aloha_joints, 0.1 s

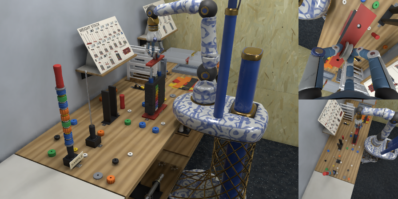R joints -6 -1 -11 106 1 79 -5, 395 -23 389, -6 2 -100, 100 1 -6, 14, tips 0 -22 147, 6 10 141, -5 10 142. Torso joints 587. Base. Camera -309 1477 955, 39 -79 -46, -90 -44 0
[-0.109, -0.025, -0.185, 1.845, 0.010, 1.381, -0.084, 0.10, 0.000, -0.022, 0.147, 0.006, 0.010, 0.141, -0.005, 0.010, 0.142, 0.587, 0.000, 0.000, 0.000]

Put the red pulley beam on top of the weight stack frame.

[-0.108, -0.023, -0.185, 1.847, 0.010, 1.377, -0.084, 0.00, 0.000, 0.003, 0.134, -0.007, -0.005, 0.129, 0.009, -0.004, 0.130, 0.587, 0.000, 0.000, 0.000]
